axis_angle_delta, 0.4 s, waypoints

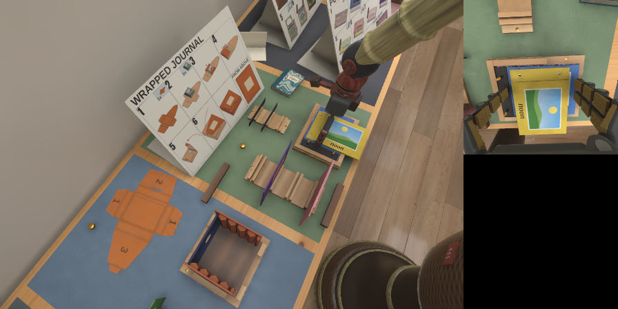R 603 -180 36, -1 0 -100, 14 -99 0, 132. Base. Camera 551 351 747, 29 -34 -89, -79 -61 -3

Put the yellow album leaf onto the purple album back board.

position: -0.1 0.0 -0.6; rotation: -0.84 -0.45 0.29 0.3; gripper: 11.0
base: 0.0 0.0 0.0
